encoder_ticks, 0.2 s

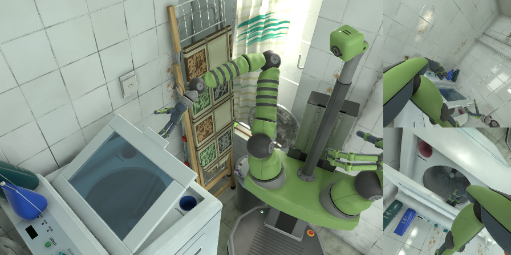R joints 7 -48 -37 129 -9 29 140, 298 -635 1322, 96 -28 8, 8 -2 -100, 118, tips 15 -28 141, 23 109 144, 6 109 144. L joints -58 -7 -31 85 40 62 14, 398 40 1633, -37 -86 -35, -90 42 -8, 118, tips 15 27 141, 23 -110 144, 6 -110 144. Torso joints 533. Camera 1052 -52 2201, -63 -35 -69, -47 88 -1
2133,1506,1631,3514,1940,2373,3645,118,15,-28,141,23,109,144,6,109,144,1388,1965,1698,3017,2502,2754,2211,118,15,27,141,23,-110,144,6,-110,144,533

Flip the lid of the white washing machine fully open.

2117,1556,1690,3417,1973,2407,3681,106,15,-28,141,22,101,146,6,103,145,1388,1965,1697,3017,2502,2754,2211,118,15,27,141,23,-110,144,6,-110,144,533
